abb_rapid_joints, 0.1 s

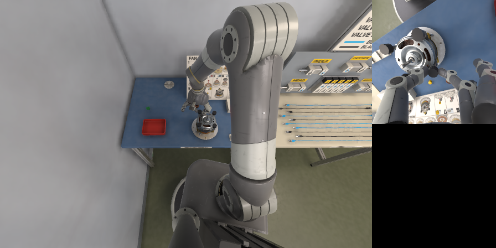R joints -25 33 3 113 -24 47 -50, 491 193 137, -3 -13 -99, 26 96 -14, 20, tips 0 -24 176, 30 100 173, 0 19 177, -30 102 173. Torso joints 873. Base. Camera 3 171 873, 46 10 -88, 21 -98 0
MoveAbsJ [-25.0,32.5,3.0,113.1,-23.9,46.9,-50.2], vmax, fine, tool0;
g_MoveTo 20.5;
Set_thumb [0.0,-24.5,176.3];
Set_index [30.3,99.7,173.3];
Set_middle [0.0,19.3,177.4];
Set_ring [-30.3,102.4,173.0];
Set_torso [872.6];
Set_base [0.0,0.0,0.0];

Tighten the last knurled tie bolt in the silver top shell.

MoveAbsJ [-26.4,33.8,-1.2,110.7,-16.3,50.2,-32.2], vmax, fine, tool0;
g_MoveTo 5.2;
Set_thumb [0.0,-18.8,174.2];
Set_index [30.3,99.8,173.3];
Set_middle [0.0,13.0,175.5];
Set_ring [-30.3,101.4,173.0];
Set_base [0.0,0.1,0.0];
